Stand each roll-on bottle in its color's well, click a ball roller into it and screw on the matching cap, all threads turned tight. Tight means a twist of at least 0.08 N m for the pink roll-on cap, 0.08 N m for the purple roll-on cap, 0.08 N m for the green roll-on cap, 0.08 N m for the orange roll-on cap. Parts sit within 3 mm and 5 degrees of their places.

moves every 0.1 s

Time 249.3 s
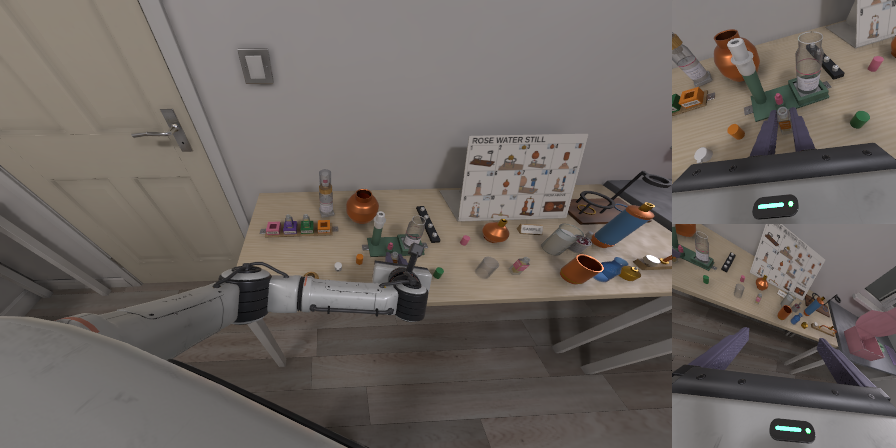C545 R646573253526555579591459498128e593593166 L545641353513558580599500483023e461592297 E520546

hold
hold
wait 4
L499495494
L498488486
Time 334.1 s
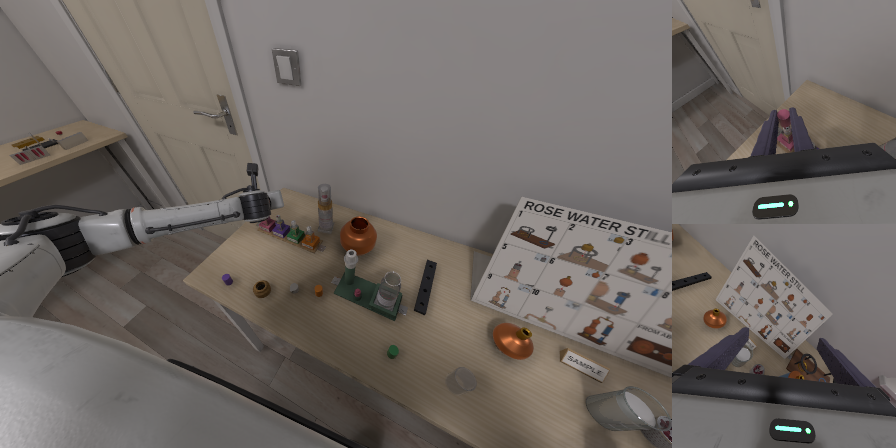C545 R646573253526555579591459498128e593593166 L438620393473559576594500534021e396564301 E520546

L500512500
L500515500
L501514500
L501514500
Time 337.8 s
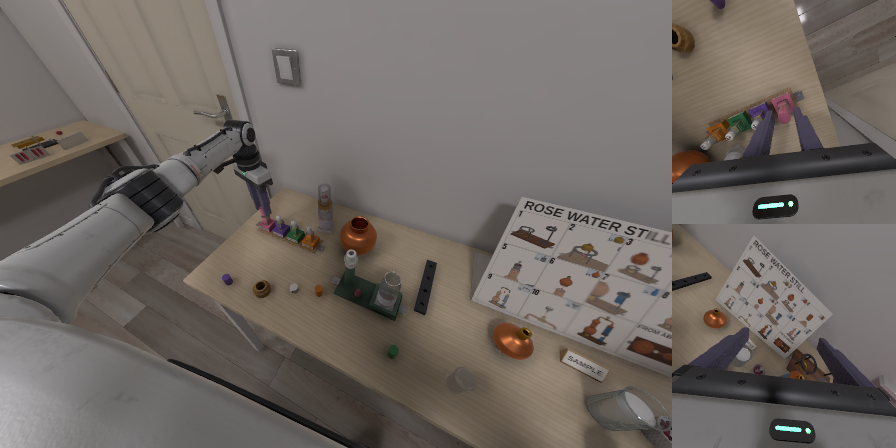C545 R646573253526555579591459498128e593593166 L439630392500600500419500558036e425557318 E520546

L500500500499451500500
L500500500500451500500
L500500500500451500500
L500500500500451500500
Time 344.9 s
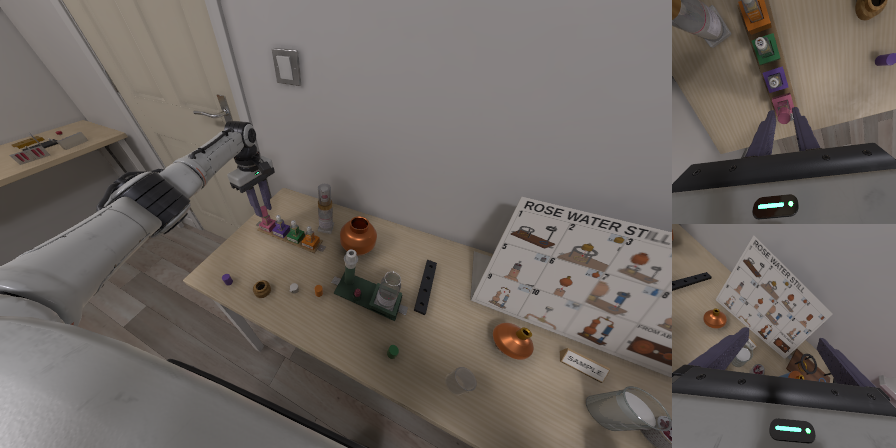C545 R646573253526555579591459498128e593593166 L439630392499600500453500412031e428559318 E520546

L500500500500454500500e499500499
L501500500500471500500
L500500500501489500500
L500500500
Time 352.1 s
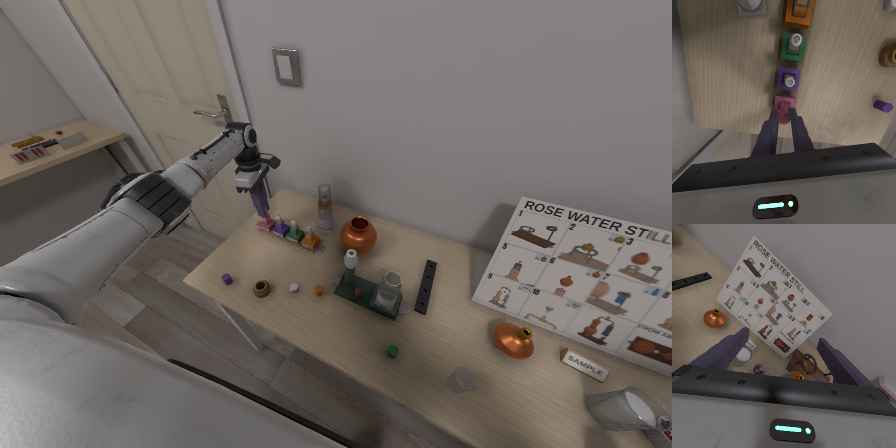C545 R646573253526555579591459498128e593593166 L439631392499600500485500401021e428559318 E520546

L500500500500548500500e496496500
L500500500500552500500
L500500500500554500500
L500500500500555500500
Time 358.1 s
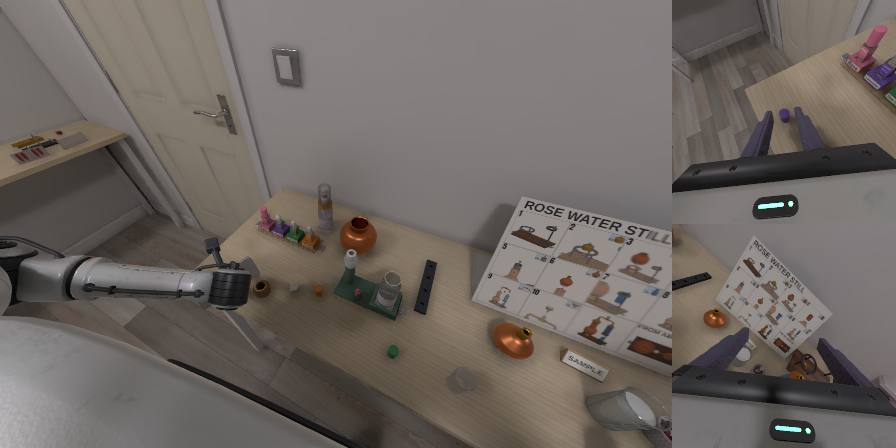C545 R646573253526555579591459498128e593593166 L423638334453571552574500567040e385565289 E520546

hold
hold
hold
L498505502
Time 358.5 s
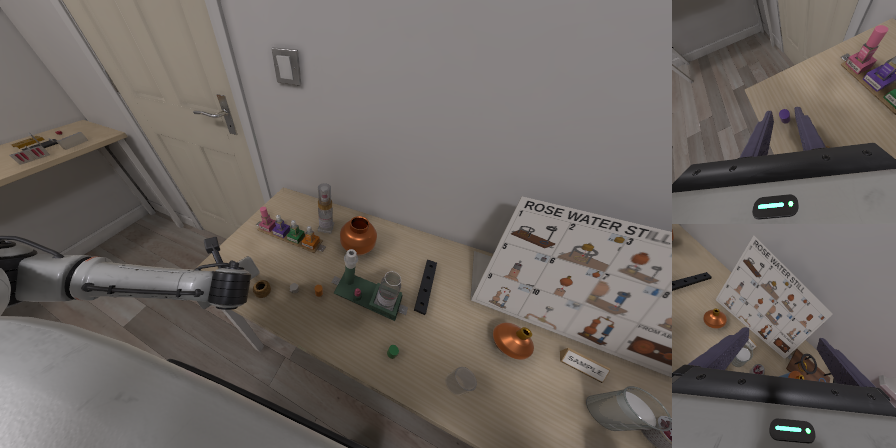C545 R646573253526555579591459498128e593593166 L423638334453571552574500567040e385564289 E520546

L496510504
L495513505
L495513506
L495512505
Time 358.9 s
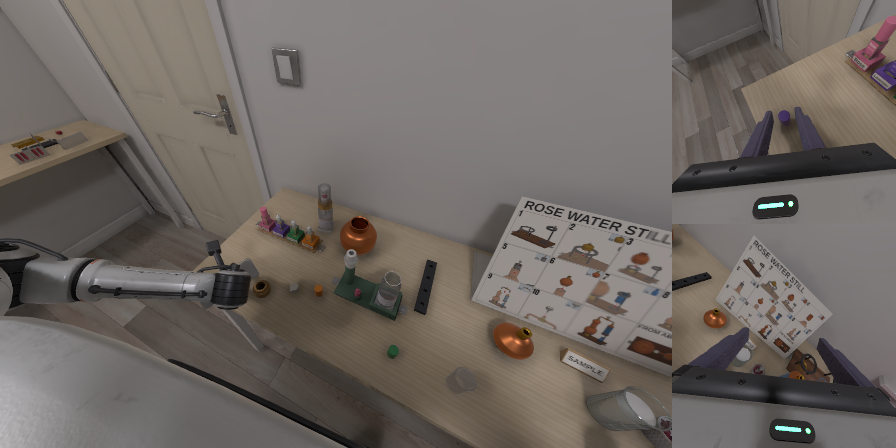C545 R646573253526555579591459498128e593593166 L421644337453571552574500567040e385565288 E520546

L496510504
L497505502
L499502501
L500500500
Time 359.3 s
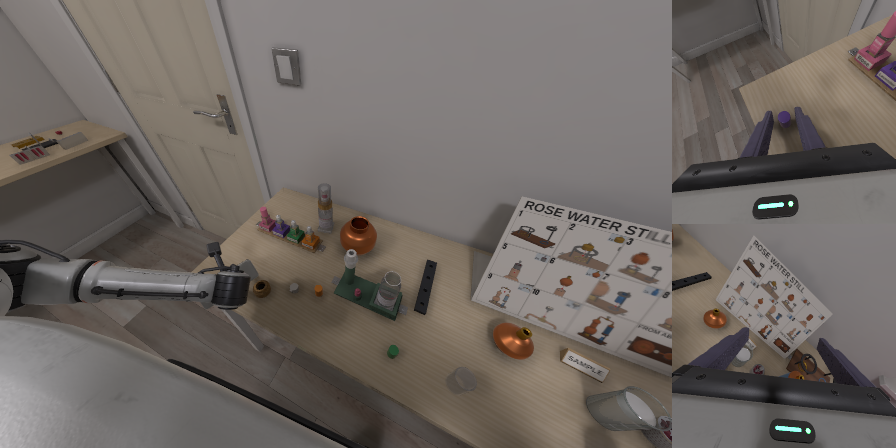C545 R646573253526555579591459498128e593593166 L420646337453571552574500567040e385566288 E520546

L500500500500500500460
hold
hold
hold
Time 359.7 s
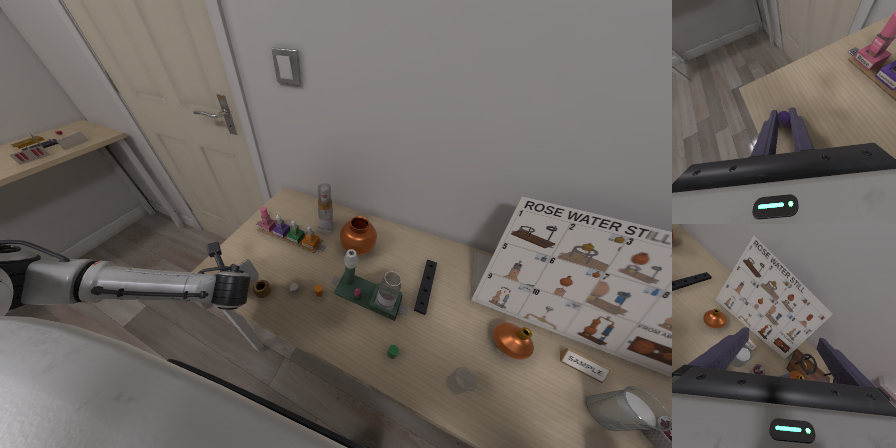C545 R646573253526555579591459498128e593593166 L420646337453571552574500567021e385566288 E520546

hold
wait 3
L502492503500501500500
L505483507500503500500
L512479517500509500500
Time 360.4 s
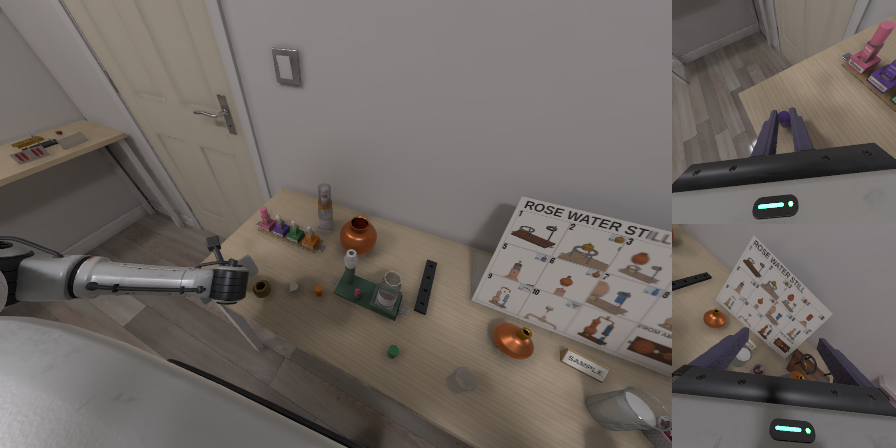C545 R646573253526555579591459498128e593593166 L421641340455571554577500564021e385564288 E520546

L518479527500514500500
L522480532500517500500
L523481534500518500500e499487505
L523482535500519500500
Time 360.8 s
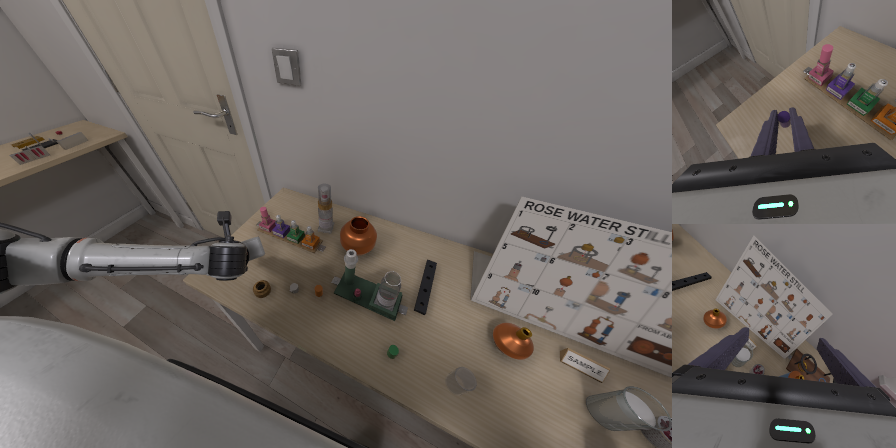C545 R646573253526555579591459498128e593593166 L430633352467571562589501546021e384560290 E520546

L523484535500519499500
L523485535500519499500
L524484535501518500500
L523484535501518500500
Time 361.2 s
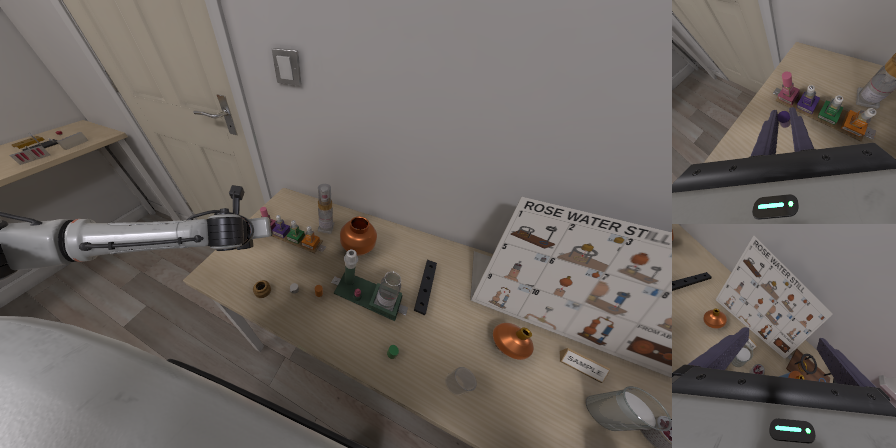C545 R646573253526555579591459498128e593593166 L440626368486571569598501519021e384556292 E520546

L523486534500519499500
L523487534500519499500
L522488532500517500500
L517493525500513500500
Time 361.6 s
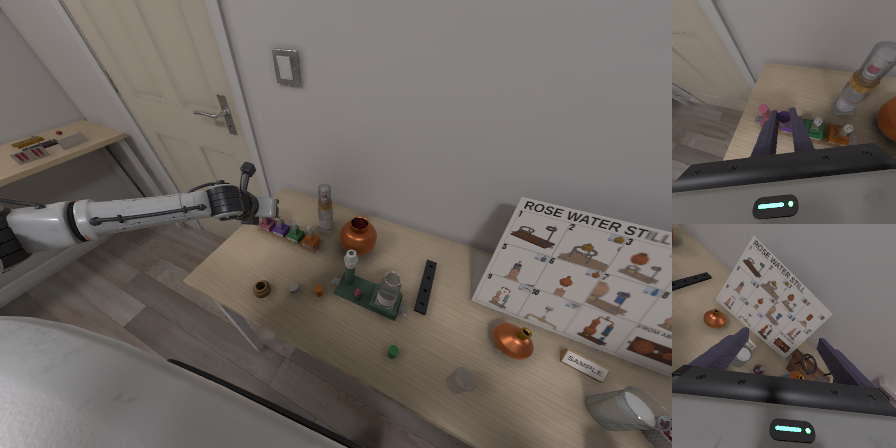C545 R646573253526555579591459498128e593593166 L451620384507572569599500489021e386554295 E520546

L512498517501509500500
L506500509501505500500
hold
hold
hold
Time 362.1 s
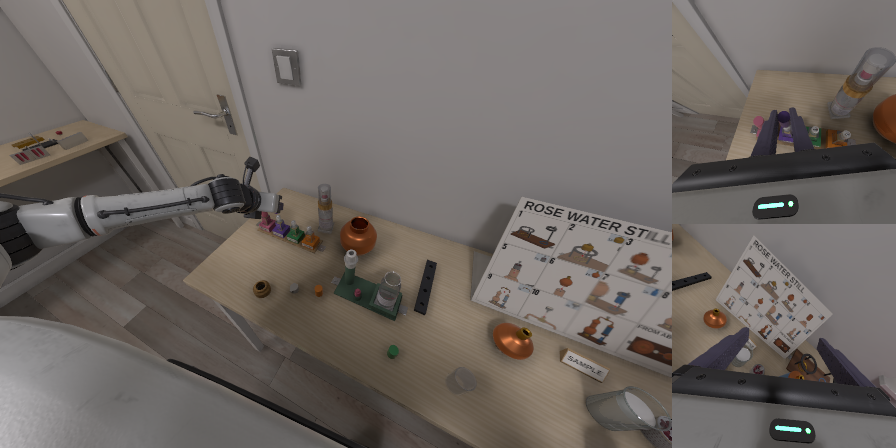C545 R646573253526555579591459498128e593593166 L453620388512571569599500483021e387554296 E520546

hold
hold
L499501499
hold
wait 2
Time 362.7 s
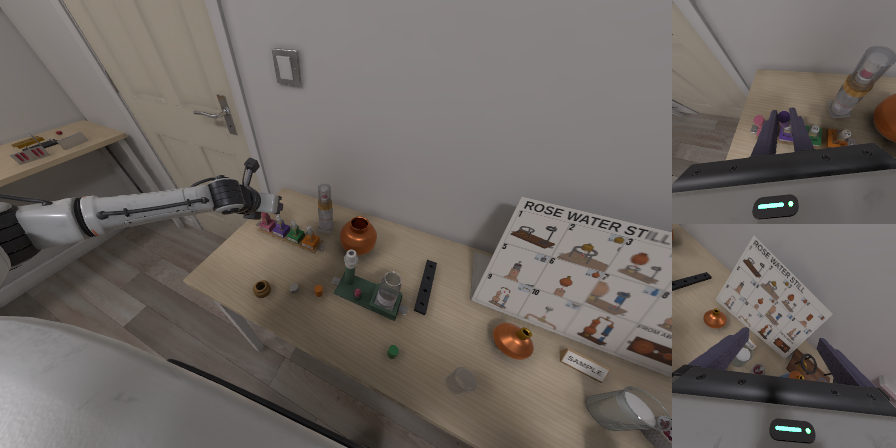C545 R646573253526555579591459498128e593593166 L453620387512571569599500483021e387554296 E520546

L500505500500501500500
L501511500
L501514499
L500515499
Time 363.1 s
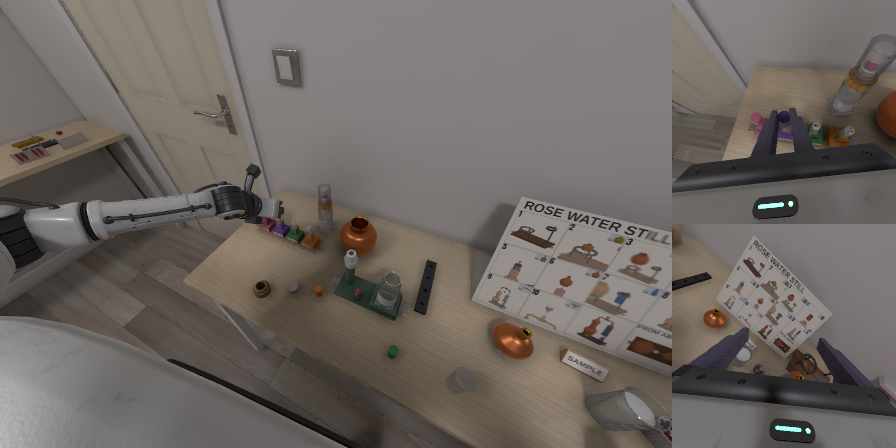C545 R646573253526555579591459498128e593593166 L453624387512571569598500482021e388556296 E520546

L500513500
L500512500
hold
L500502500
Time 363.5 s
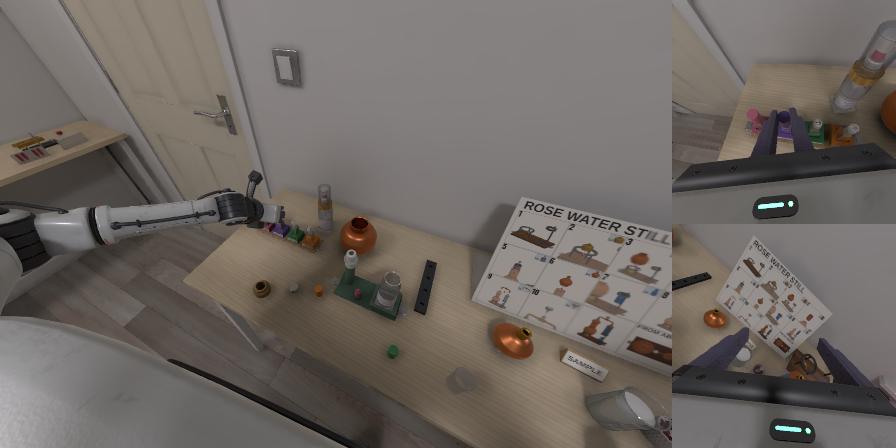C545 R646573253526555579591459498128e593593166 L453629387513571569598500482021e388558296 E520546

hold
hold
L499501500499500500515
hold
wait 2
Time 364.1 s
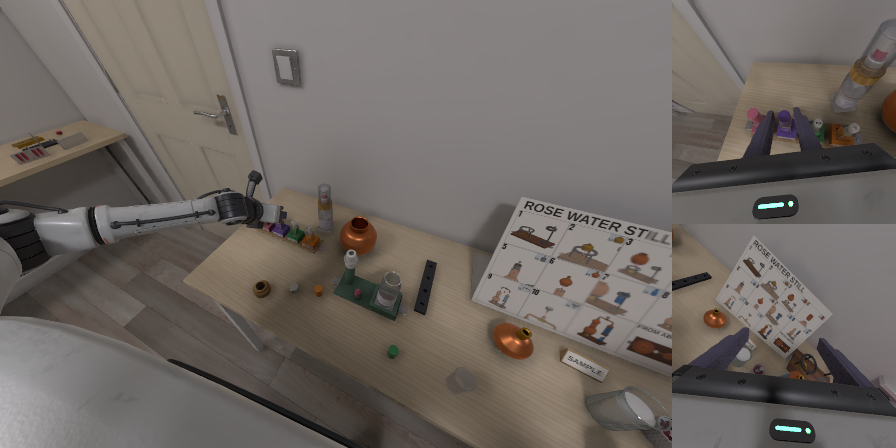C545 R646573253526555579591459498128e593593166 L453629387513571569598500482035e388558296 E520546

hold
hold
L500500500497500501500
L500500499490500502500
L500501499482500503500
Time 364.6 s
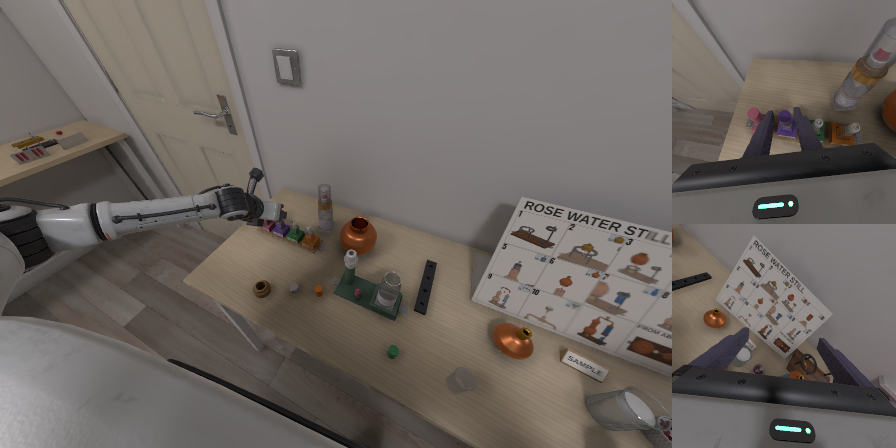C545 R646573253526555579591459498128e593593166 L452629387511576564598500482036e390557298 E520546

L500501498476500504500
L499501497472498505500
L500501496471495505500
L502501496472487502500
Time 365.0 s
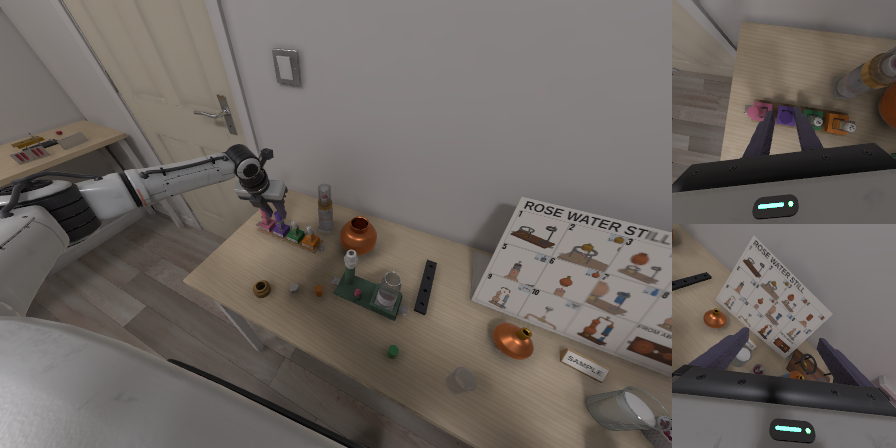C545 R646573253526555579591459498128e593593166 L452630386504596529599500486036e402554309 E520546

L501501496475474500500
L500500497481462499500e544496521
L499500498489454499500
L498500500496451499500
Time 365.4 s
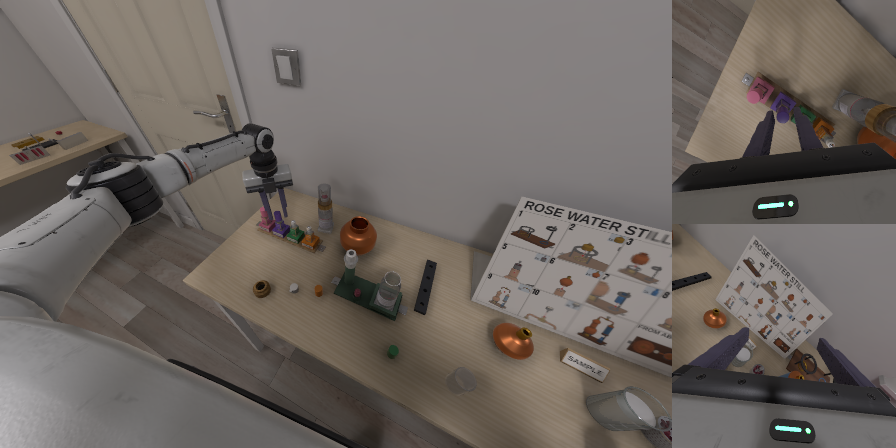C545 R646573253526555579591459498128e593593166 L453629385500600502596499529036e420553317 E520546

L498501500499450500500
L499501501500449501500
L500500501500449501500
L499500500500449500500e499499500
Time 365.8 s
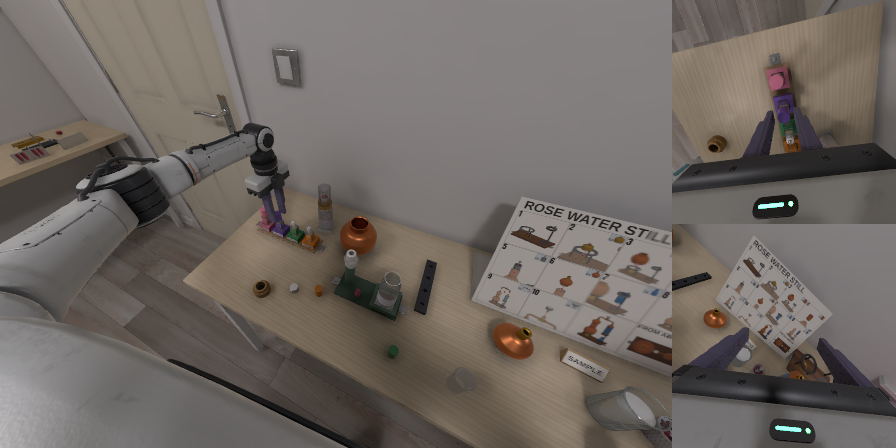C545 R646573253526555579591459498128e593593166 L453629385500600500540500592036e421555317 E520546

L499501500500449500500
L499500500500449500500
L500500500500449500500
L500500500500449500500
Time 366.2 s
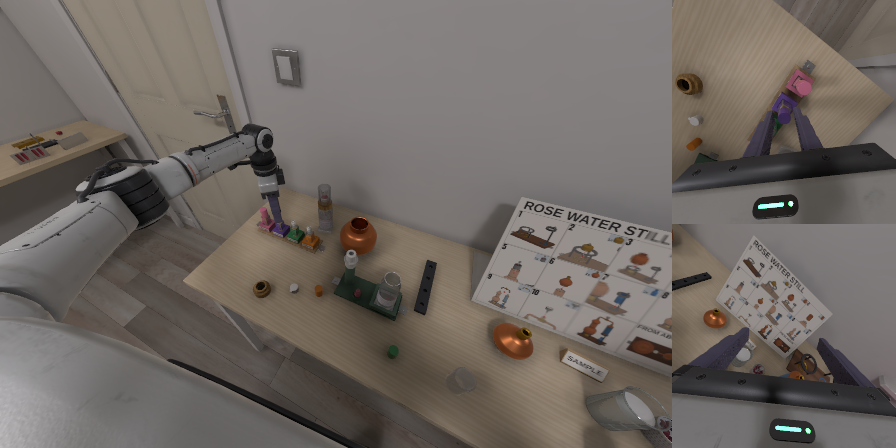C545 R646573253526555579591459498128e593593166 L452630385500600500463500593036e421555317 E520546

L500500500499449500500e501499500
L500500500499449500500
L500500500500449500500
L500500499500449500500
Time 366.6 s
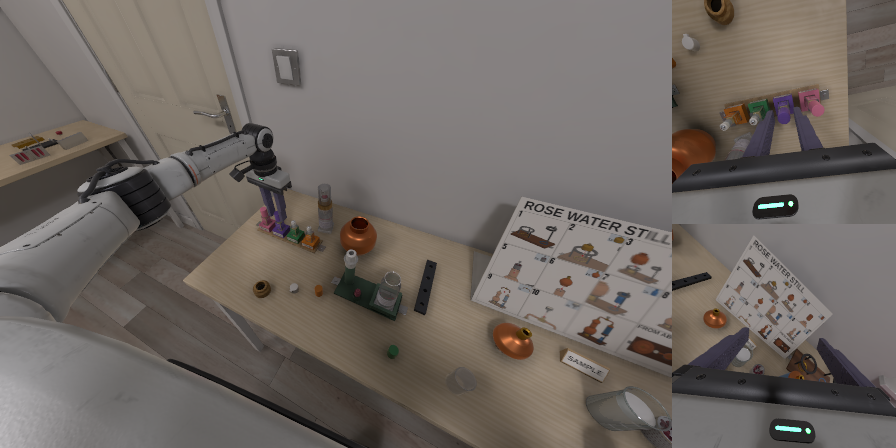C545 R646573253526555579591459498128e593593166 L452630385500600500413500549036e421556317 E520546

L500500500500449500500
L500500500499449500500
L500500500499449500500e502499501
L500500500500449500500
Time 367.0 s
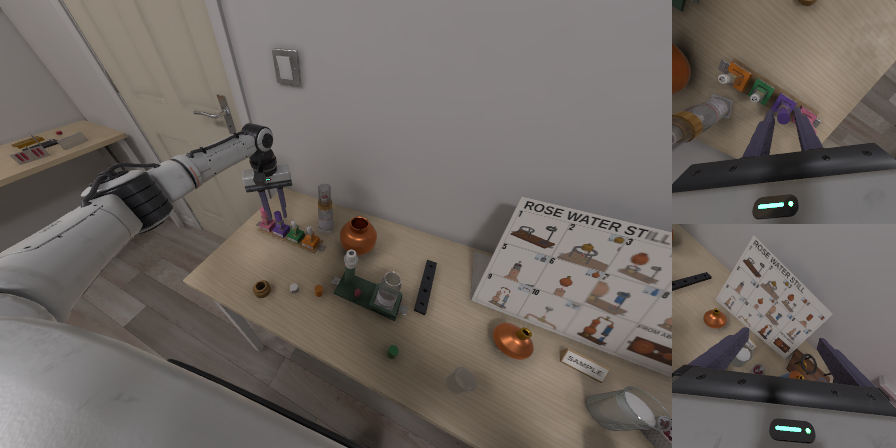C545 R646573253526555579591459498128e593593166 L452630385500600499407500464036e421557317 E520546

L500500500500449500500
L500501500500454500500
L500500500500463500500
L500500500500475500479
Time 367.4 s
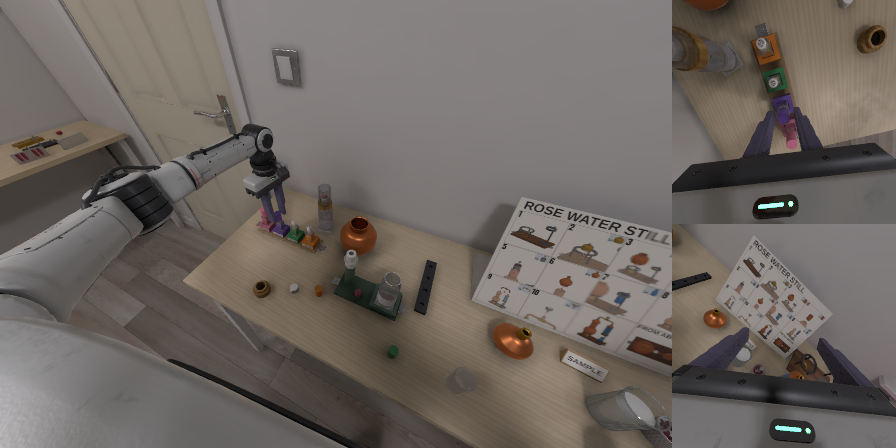C545 R646573253526555579591459498128e593593166 L452630385500600500450500413036e421558317 E520546

L500500500500489500500
hold
hold
hold
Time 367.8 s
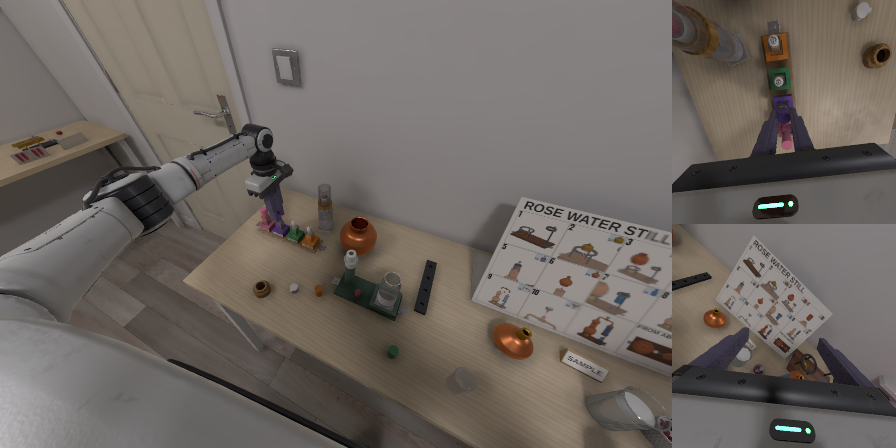C545 R646573253526555579591459498128e593593166 L452630385500600500459500409022e421558317 E520546

hold
L500500500500509500492
L500500500500527500500
L500500500500543500500e499495501
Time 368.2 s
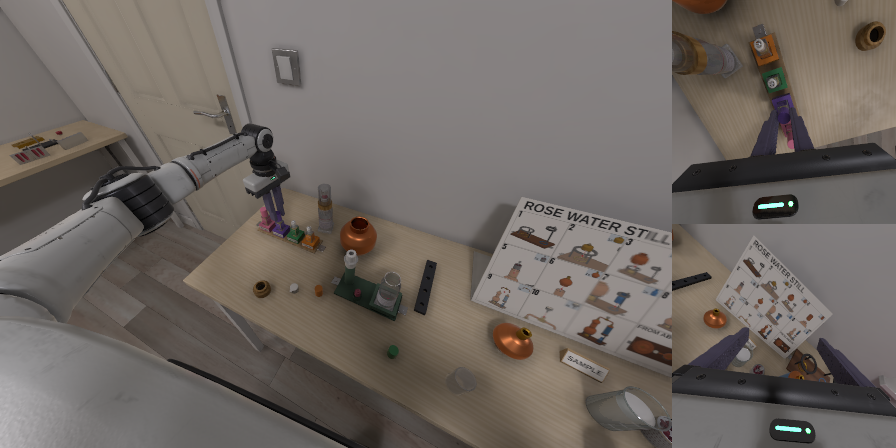C545 R646573253526555579591459498128e593593166 L452630385500600500435500424021e421558317 E520546

L500500500500551500500
L500500500500553500500
L500500500500554500500
L500500499500555500500
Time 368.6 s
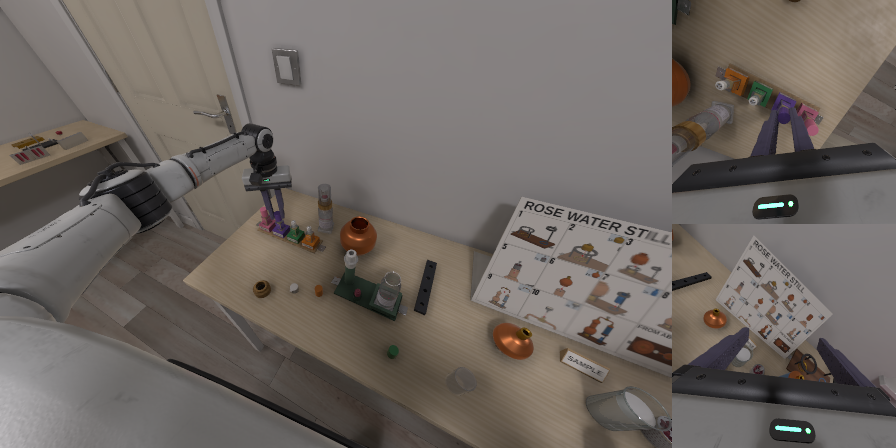C545 R646573253526555579591459498128e593593166 L452630385500600500401500484021e421557317 E520546

L500500499500555500500
L500501499500555500500e500496502
L500501499499555500500
L500501499499554500500
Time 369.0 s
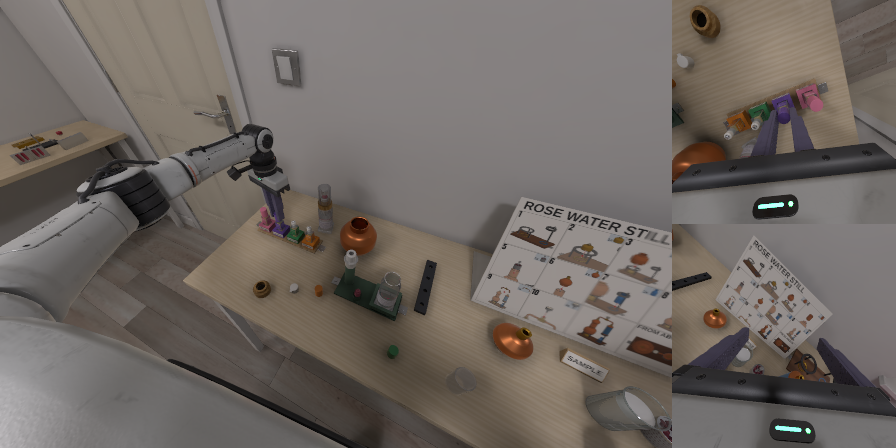C545 R646573253526555579591459498128e593593166 L452630385500600500429500571021e421555317 E520546

L501501499500554500500
L501501499500555500500
L500501499499555500500
L500501499499555500500e500495501
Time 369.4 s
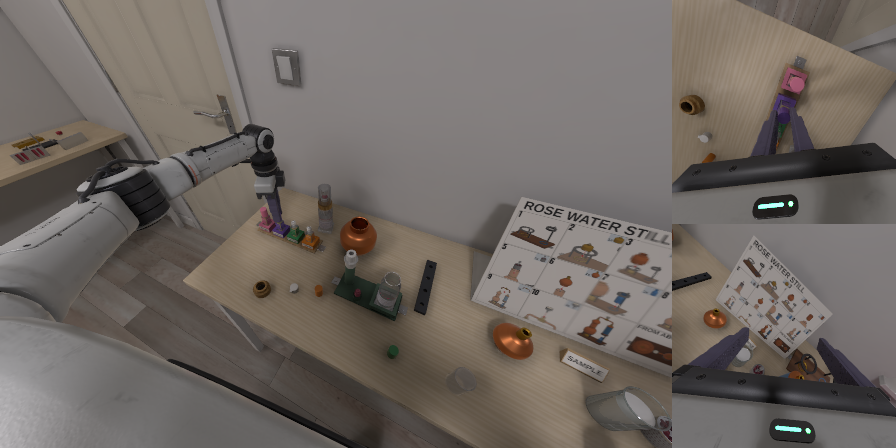C545 R646573253526555579591459498128e593593166 L452630385500600500494500600021e421555317 E520546

L500501499499555499500
L500501499499554499500
L500501499499554500500
L500501499500555500500
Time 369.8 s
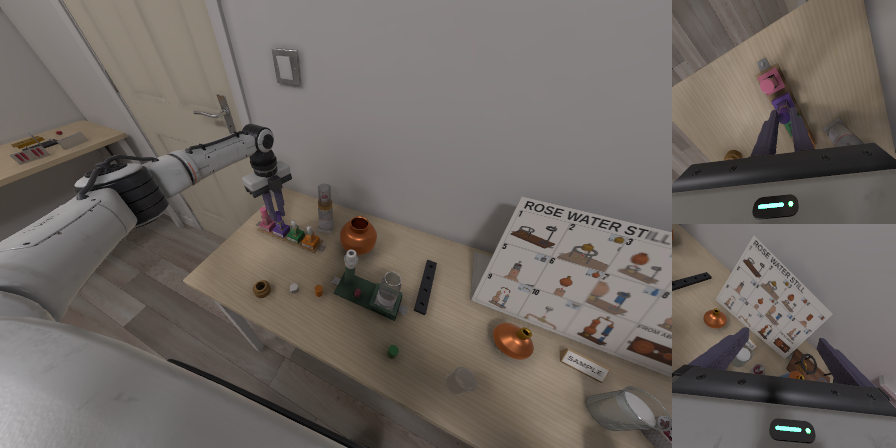C545 R646573253526555579591459498128e593593166 L452630385500600500577500564021e421554317 E520546

L500501499500555500500
L500501499499553500500
L500501499499550500500e501495501
L500501499500539500500
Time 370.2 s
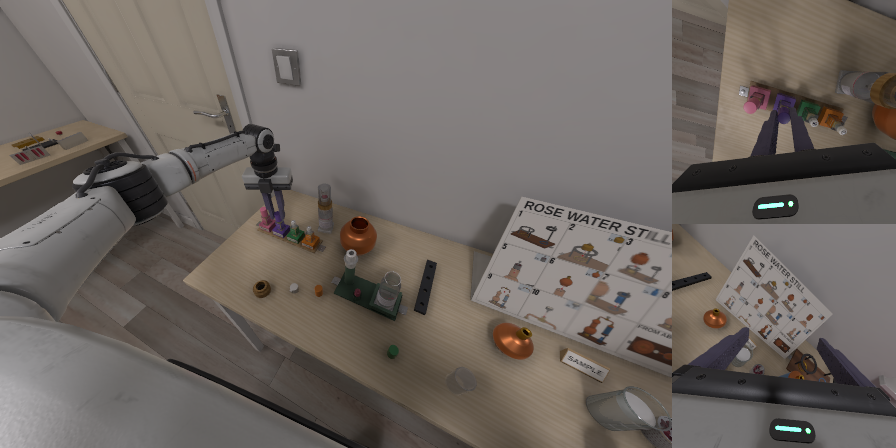C545 R646573253526555579591459498128e593593166 L452630385500600500600500492021e421553318 E520546

L500501499500519500500
L500501500499505500500
hold
hold
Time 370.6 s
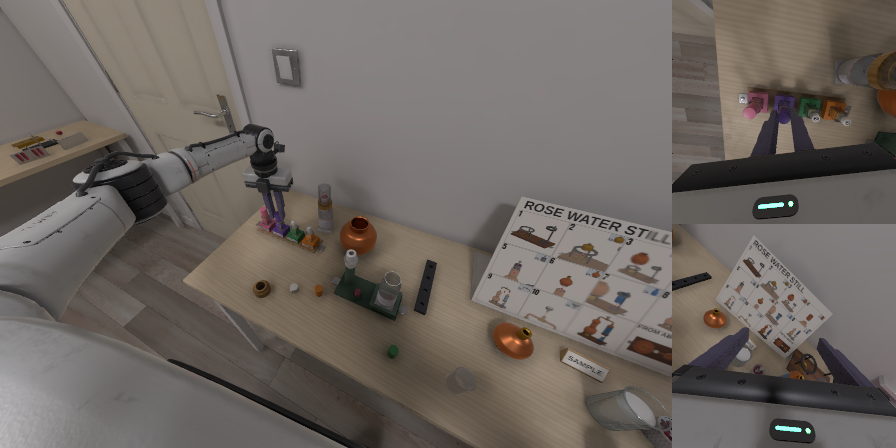C545 R646573253526555579591459498128e593593166 L452630385500600500598500482021e421553318 E520546

L500501499500500500510
hold
hold
hold
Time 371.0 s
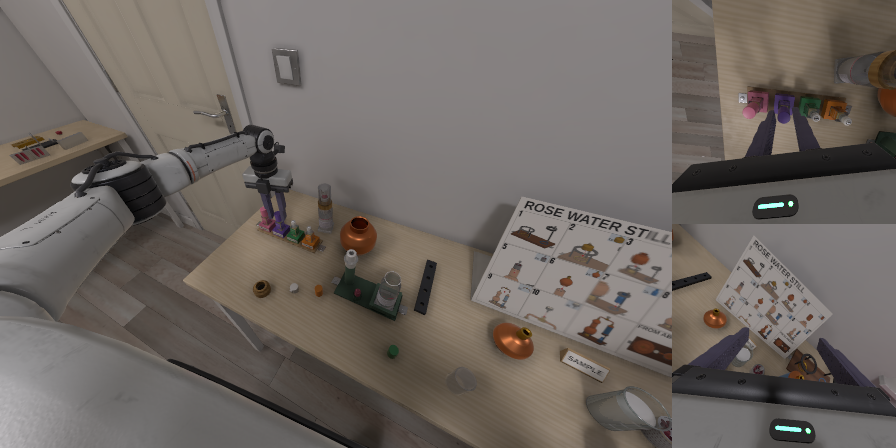C545 R646573253526555579591459498128e593593166 L452631385500600500598500482031e421553318 E520546

L500499501500491500500
L500499501500472500500
L500500500500456500500
L500500500500449500500
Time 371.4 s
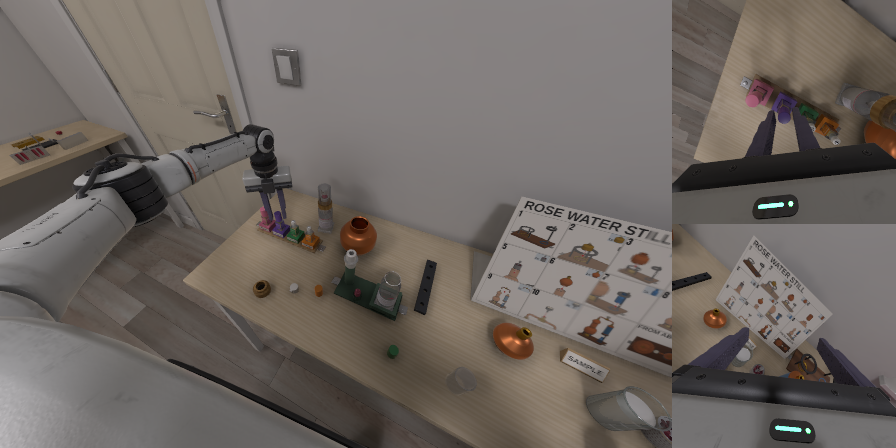C545 R646573253526555579591459498128e593593166 L452630385500600500598500520031e421554318 E520546

L500500500500447500500
L500500500500446500500
L500500500500445500500e500500500
L500500500500445500500
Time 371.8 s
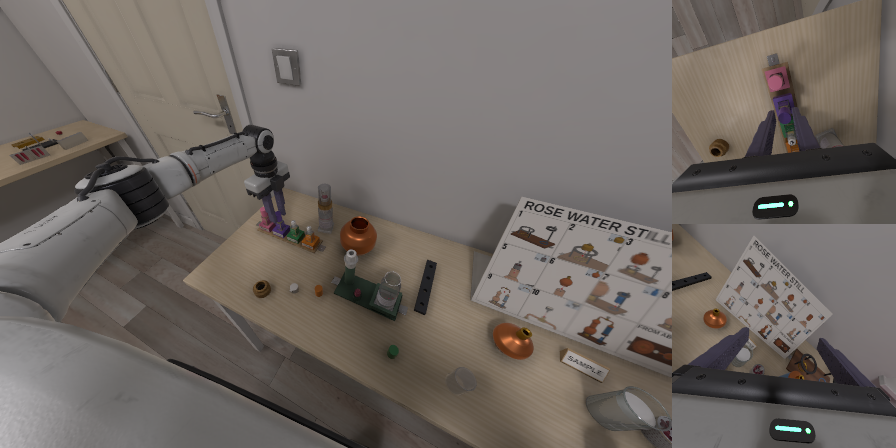C545 R646573253526555579591459498128e593593166 L452631385500600500552500585031e421555317 E520546

L500499500500445500500
L500500500499445500500
L500500500499446500500e502499501
L500500500500446500500
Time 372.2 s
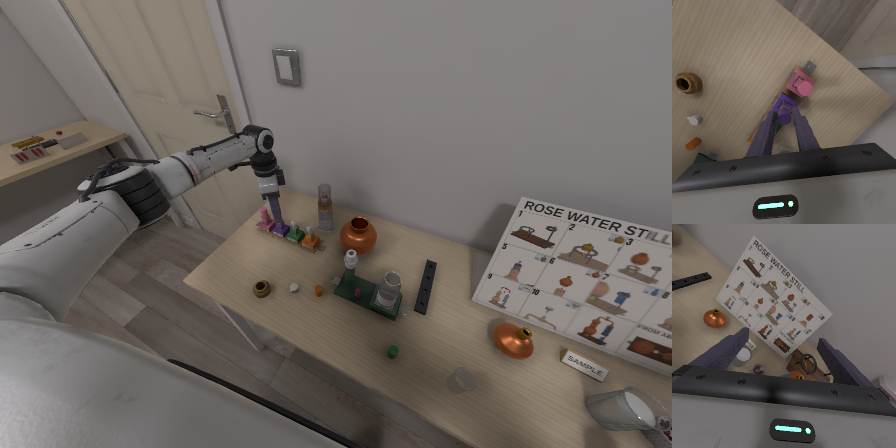C545 R646573253526555579591459498128e593593166 L452630385500600500462500593031e421555317 E520546

L500500500500445500500
L500501500500445500500
L500500500500446500500
L500500500499446500500
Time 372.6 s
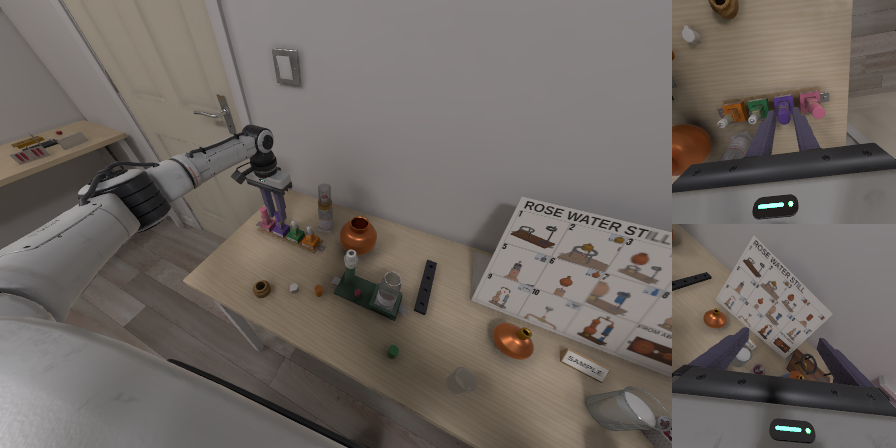C545 R646573253526555579591459498128e593593166 L452630385500600500406500534031e421556317 E520546

L500500500499445500500e502499501
L500500500500445500500
L500499500500446500500
L500500499499446500500
